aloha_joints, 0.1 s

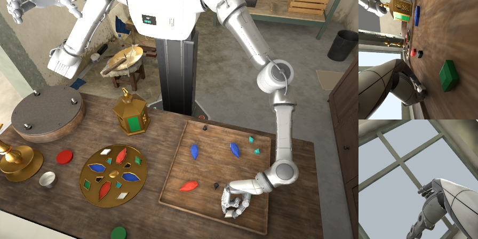R joints 55 21 -28 138 -10 -98 113, 594 -76 590, 73 67 -13, 67 -69 28, 104, tips 9 -10 133, 25 112 135, 7 113 135, -11 113 131. L joints 39 53 -59 39 -25 56 17, 732 444 21, 70 -12 -71, 12 99 -4, 7, tips 16 -33 134, 17 -65 135, 7 -48 73, -11 -44 64. Torso joints 717. Base. Camera 995 356 806, -60 -19 -77, -28 96 -2
[0.685, 0.929, -1.030, 0.688, -0.441, 0.970, 0.290, 0.07, 0.016, -0.033, 0.134, 0.017, -0.065, 0.135, 0.007, -0.048, 0.073, -0.011, -0.044, 0.064, 0.968, 0.374, -0.483, 2.410, -0.166, -1.705, 1.966, 1.00, 0.009, -0.010, 0.133, 0.025, 0.112, 0.135, 0.007, 0.113, 0.135, -0.011, 0.113, 0.131, 0.717, 0.000, 0.000, 0.000]

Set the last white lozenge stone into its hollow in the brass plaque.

[0.685, 0.930, -1.030, 0.692, -0.442, 0.968, 0.292, 0.00, 0.017, -0.048, 0.129, 0.019, -0.050, 0.130, 0.007, -0.048, 0.070, -0.011, -0.045, 0.062, 0.968, 0.374, -0.483, 2.410, -0.167, -1.705, 1.966, 1.00, 0.009, -0.010, 0.133, 0.025, 0.112, 0.135, 0.007, 0.113, 0.135, -0.011, 0.113, 0.131, 0.717, 0.000, 0.000, 0.000]
